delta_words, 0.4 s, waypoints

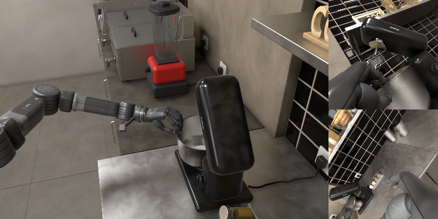R -337 354 189, 36 24 90, 80 42 -44, 96, tips 15 -12 123, 21 106 124, 4 106 125, -13 107 122, -28 104 102. L 24 693 900, 75 61 -26, -57 79 21, 5, tips 17 -31 124, 26 -52 125, 4 -50 124, -13 -51 122, -27 -65 109. Camera 1717, -2 55 83, 100 4 0

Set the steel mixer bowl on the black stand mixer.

R left 2 near 1 tipaway 0 L right 8 down 10 ccw 1 close 5t501492498i496505498m500501499r500502499l500501500
